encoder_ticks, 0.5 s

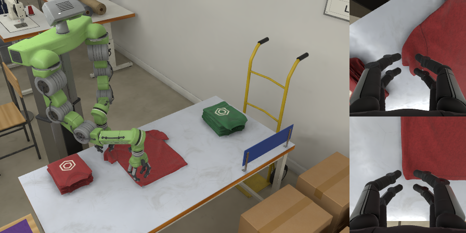R joints -1 4 41 63 128 137 67, 538 -187 65, 0 0 -100, 47 88 0, 24, tips 18 -20 147, 18 20 146, -18 20 147, -18 -20 147. L joints -59 -25 47 91 119 149 33, 249 -74 65, 1 0 -100, 81 58 0, 29, tips 19 23 147, 18 -22 147, -18 -23 146, -18 22 146. Torso joints 736. Base. Camera 1244 -1276 1322, -35 75 -57, 91 42 -1
2033,2093,2511,2764,3504,3611,2814,24,18,-20,147,18,20,146,-18,20,147,-18,-20,147,1382,1758,2588,3088,3398,3744,2425,29,19,23,147,18,-22,147,-18,-23,146,-18,22,146,736,0,0,2048

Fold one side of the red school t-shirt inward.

2033,2110,2431,2763,3577,3498,2843,25,18,-21,147,18,21,147,-18,21,147,-18,-20,147,1386,1805,2472,3098,3495,3630,2501,28,19,22,146,18,-22,147,-18,-23,147,-18,23,147,736,0,0,2048
